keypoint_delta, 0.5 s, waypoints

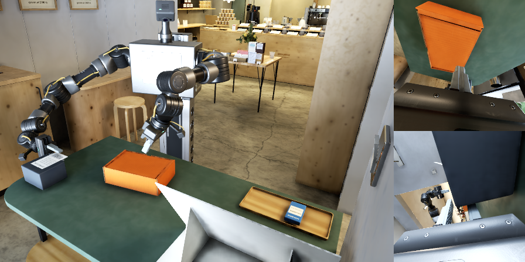R -567 599 1037, 86 6 -50, -5 100 3, 30. L -178 498 918, -44 88 16, -33 0 -94, 0. Base. Camera 672, 1 42 91, 100 -2 0

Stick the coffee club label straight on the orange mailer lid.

R500500500498530501501471499 L500500500 B500500500
